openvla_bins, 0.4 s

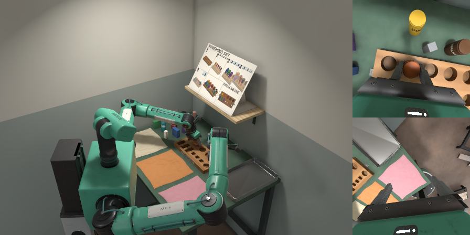R 191 256 1554, 1 84 54, 5 54 -84, 110. L 137 159 2114, 33 66 67, 55 45 -71, 41. Base. Camera 1321, -1 -84 -54

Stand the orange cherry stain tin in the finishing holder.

128 128 128 128 128 128 255 127 128 128 128 128 128 121 128 128 128
